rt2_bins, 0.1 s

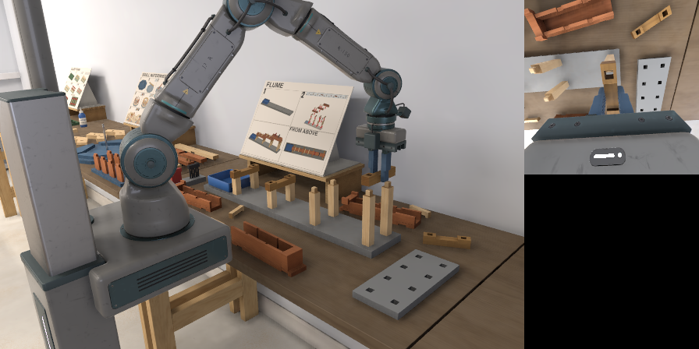R 535 -257 194, 0 0 -100, 0 -100 0, 21. Base. Camera -329 -837 548, 61 73 -32, 75 -66 -5

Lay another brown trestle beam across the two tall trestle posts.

0 128 128 126 128 128 128 232 128 128 128
